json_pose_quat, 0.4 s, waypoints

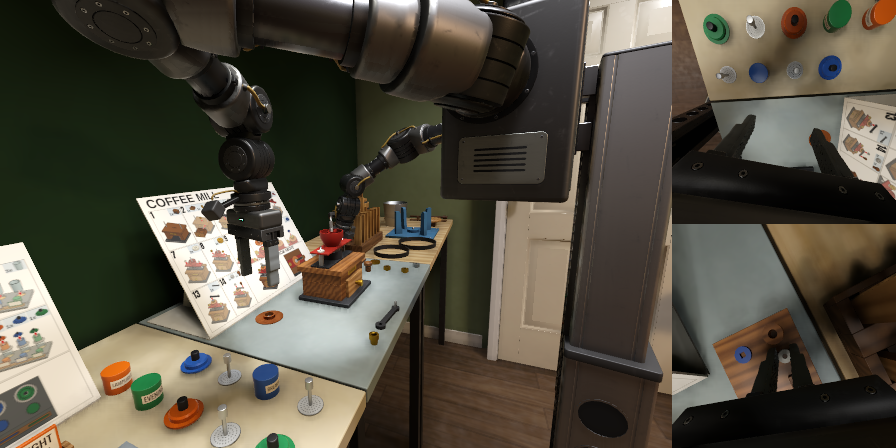R 666 -240 873, 32 -2 -95, -7 -100 0, 17. L 408 350 1031, 0 0 -100, 99 -11 0, 76. Base. Camera -33 698 1227, 58 -79 -19, -81 -59 -4
{"right": {"position": [0.666, -0.240, 0.873], "rotation": [0.005, 0.986, -0.036, 0.163], "gripper": 0.017}, "left": {"position": [0.408, 0.350, 1.031], "rotation": [0.001, 0.744, 0.668, -0.001], "gripper": 0.076}, "base": [0.000, 0.000, 0.000]}

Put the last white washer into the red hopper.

{"right": {"position": [0.664, -0.236, 0.901], "rotation": [0.005, 0.986, -0.028, 0.167], "gripper": 0.009}}
